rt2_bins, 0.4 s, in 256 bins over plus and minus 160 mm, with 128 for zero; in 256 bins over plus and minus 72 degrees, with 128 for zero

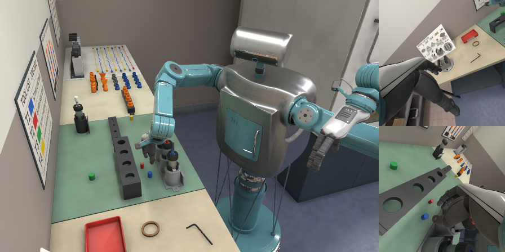R 550 -105 946, -1 0 -100, -23 -97 0, 28, tips 15 26 124, 24 69 125, 6 68 125. L 339 411 1181, 0 0 -100, -100 0 0, 96, tips 15 12 123, 21 -106 124, 4 -106 125. Base. Camera 980 618 1604, -56 -65 -52, -77 63 4

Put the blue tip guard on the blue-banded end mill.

0 129 128 99 127 128 127 183 128 125 129 128 127 128 128 128 128 128 128 128 128 128 128 0 128 128 128 128 128 128 128 128 128 128 128 128
